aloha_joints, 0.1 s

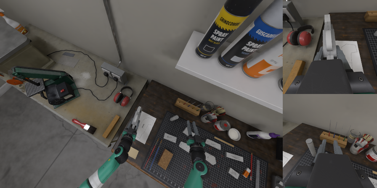R joints 31 -18 104 49 -35 -57, 364 -293 1004, 90 -3 -44, -3 -100 0, 24. L joints -36 -15 91 -42 -32 54, 332 62 925, 80 -15 -59, -18 -98 0, 37. Torso joints 623. Base. Camera 255 8 1674, 36 5 -93, 15 -99 0
[-0.633, -0.266, 1.587, -0.738, -0.551, 0.936, 0.47, 0.536, -0.318, 1.816, 0.854, -0.615, -0.990, 0.30, 0.623, 0.000, 0.000, 0.000]

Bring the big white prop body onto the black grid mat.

[-0.682, -0.290, 1.622, -0.702, -0.559, 0.878, 0.00, 0.526, -0.308, 1.804, 0.841, -0.608, -0.977, 0.30, 0.623, 0.000, 0.000, 0.000]
